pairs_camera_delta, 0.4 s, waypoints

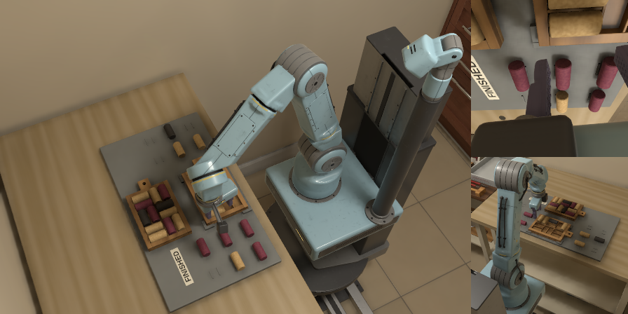R -68 150 1507, -1 56 83, 82 -48 33, 57. Camera 1408, 0 -56 -83

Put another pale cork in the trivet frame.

position x=+38 y=+49 z=-48 rotation rx=+0.1 ry=-20.2 rz=-30.5
